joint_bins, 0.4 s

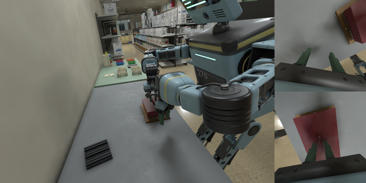R joints 101 39 -93 120 -99 86 -8, 387 -140 103, 0 0 -100, 100 0 0, 24. L joints 106 30 -98 117 -96 83 43, 385 90 109, 1 -1 -100, -71 -71 0, 58. Torso joints 472. Base. Camera 567 631 546, -9 -90 -43, -98 15 -10

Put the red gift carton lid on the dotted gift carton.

151 129 150 131 162 150 129 132 128 128 128 128 128 128 128 135 128 128 128 128
